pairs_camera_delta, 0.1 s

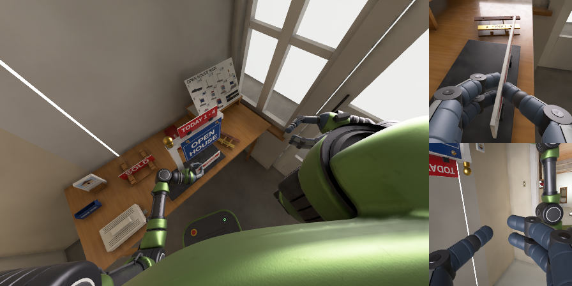R 232 -25 421, -97 22 6, 16 84 -53, 16, tips 0 -17 145, 12 16 146, -12 16 146. L -85 148 876, 54 -31 79, 76 58 -29, 0, tips 0 8 144, 12 -7 146, -12 -7 146. Base. Camera 1619, 0 -53 -85

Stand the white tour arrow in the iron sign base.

R: position x=+0 y=+0 z=+0 grip=-1 thumb thumb_x=+0 thumb_y=+0 thumb_z=+0 index index_x=+0 index_y=-1 index_z=+0 middle middle_x=+0 middle_y=+0 middle_z=+0 | L: position x=+0 y=+3 z=+6 thumb thumb_x=+0 thumb_y=-22 thumb_z=-13 index index_x=+0 index_y=+21 index_z=-11 middle middle_x=+0 middle_y=+20 middle_z=-11 | base forward=+0 left=+0 turn_left=+0.0
